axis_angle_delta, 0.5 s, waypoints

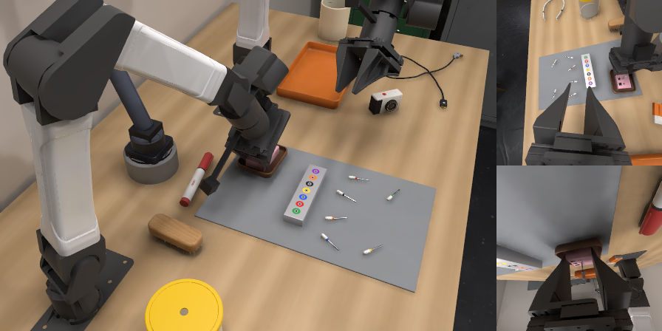R 189 74 23, 5 57 -82, -100 9 1, 39. L 323 148 182, 1 -74 -67, -92 27 -30, 30. Camera 443 -536 625, -30 67 -68, 91 41 0

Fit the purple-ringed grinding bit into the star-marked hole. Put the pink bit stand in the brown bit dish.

right position: 0.2 0.6 -0.2; rotation: 0.91 -0.33 0.24 1.5; gripper: 2.9
left position: 0.0 0.0 0.0; rotation: 0.01 -1.00 0.02 0.1
